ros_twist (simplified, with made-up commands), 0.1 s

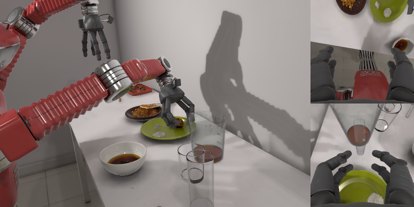R 689 -188 91, -8 -66 -74, -100 7 4, 46, tips 19 -31 147, 18 31 147, -18 30 146, -18 -31 146. L 504 94 340, 0 0 -100, 0 -100 0, 126, tips 18 74 147, 18 -74 147, -18 -74 147, -18 74 147. Camera 127 -946 483, 49 81 -32, 84 -53 -8

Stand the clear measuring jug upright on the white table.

right_twist: {linear: {x: -0.001, y: 0.094, z: 0.096}, angular: {x: 0.00, y: 0.00, z: 0.00}}
right_gripper: {position: 0.046}
right_thumb: {thumb_x: 0.000, thumb_y: 0.000, thumb_z: 0.000}
right_index: {index_x: 0.000, index_y: 0.000, index_z: 0.000}
right_middle: {middle_x: 0.000, middle_y: 0.000, middle_z: 0.000}
right_ring: {ring_x: 0.000, ring_y: 0.000, ring_z: 0.000}
left_twist: {linear: {x: 0.000, y: 0.000, z: 0.000}, angular: {x: 0.00, y: 0.00, z: 0.00}}
left_gripper: {position: 0.126}
left_thumb: {thumb_x: 0.000, thumb_y: 0.000, thumb_z: 0.000}
left_index: {index_x: 0.000, index_y: 0.000, index_z: 0.000}
left_middle: {middle_x: 0.000, middle_y: 0.000, middle_z: 0.000}
left_ring: {ring_x: 0.000, ring_y: 0.000, ring_z: 0.000}
